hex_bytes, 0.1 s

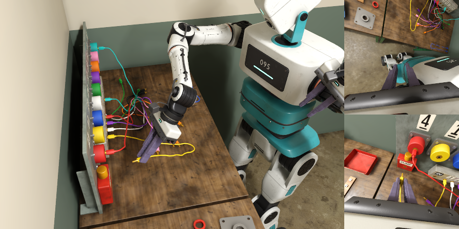R -99 784 693, -52 82 -23, -39 0 92, 14. L 421 614 742, -23 91 34, -48 -41 77, 28. Base. Camera 953, 0 65 76, 100 0 0

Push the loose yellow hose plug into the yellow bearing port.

85990573E7CA7F8857FFB800800800800800800C68800800800
